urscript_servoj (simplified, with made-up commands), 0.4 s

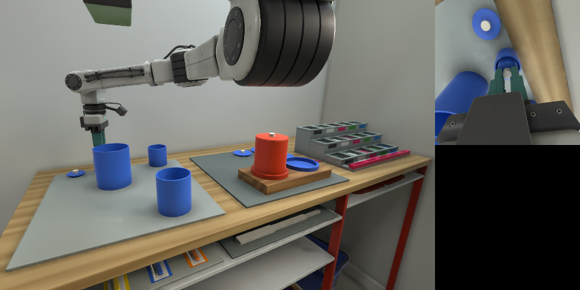R joints 3 88 -97 73 91 -83 -11, 908 292 91, 0 0 -100, 99 -15 0, 15. Torso joints 451. Base. Camera 58 180 316, 90 -34 -26, -35 -94 2
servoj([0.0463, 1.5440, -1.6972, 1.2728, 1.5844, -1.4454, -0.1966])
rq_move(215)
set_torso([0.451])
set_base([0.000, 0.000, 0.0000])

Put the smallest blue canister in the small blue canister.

servoj([0.0440, 1.5263, -1.7037, 1.2680, 1.5694, -1.4341, -0.1969])
rq_move(255)
set_base([0.000, 0.000, 0.0001])
